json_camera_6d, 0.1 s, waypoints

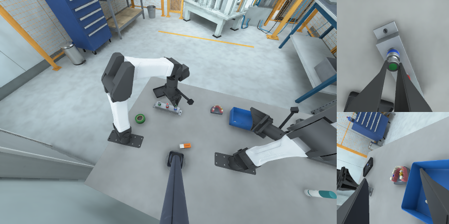R 454 -7 592, -50 -56 66, 70 19 69, 75. L 45 -42 684, 0 52 86, -81 50 -31, 17. Camera 1481, 0 -53 -85
{"right": {"position": [0.454, -0.007, 0.592], "rotation": [0.512, -0.806, -0.295, 0.698, 0.191, 0.690], "gripper": 0.075}, "left": {"position": [0.045, -0.042, 0.684], "rotation": [0.588, 0.694, -0.417, -0.809, 0.502, -0.305], "gripper": 0.017}}

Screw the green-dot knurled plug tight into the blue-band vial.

{"right": {"position": [0.454, -0.007, 0.592], "rotation": [0.512, -0.806, -0.296, 0.699, 0.191, 0.689], "gripper": 0.075}, "left": {"position": [0.045, -0.041, 0.684], "rotation": [0.411, 0.779, -0.473, -0.912, 0.351, -0.213], "gripper": 0.014}}
